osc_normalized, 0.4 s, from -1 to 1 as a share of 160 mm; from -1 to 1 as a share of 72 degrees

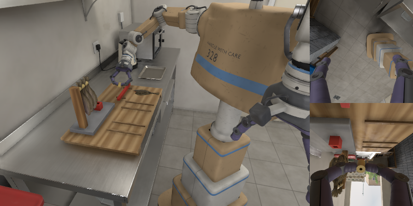R 372 -414 1070, 50 62 -60, -77 63 1, 12, tips 0 -15 130, 0 13 130. L 321 345 1268, 0 0 -100, 0 -100 0, 126, tips 0 75 146, 0 -74 147. Base. Camera 601 453 1531, -38 -75 -54, -89 45 1

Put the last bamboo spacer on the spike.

[0.464, 0.002, 0.315, 0.283, -0.238, 0.000, 1.00, 0.000, 0.007, -0.003, 0.000, 0.000, 0.000, 0.000, 0.000, 0.000, 0.000, 0.000, 0.000, -1.00, 0.000, 0.000, 0.000, 0.000, 0.000, 0.000, 0.000, 0.000, 0.000]
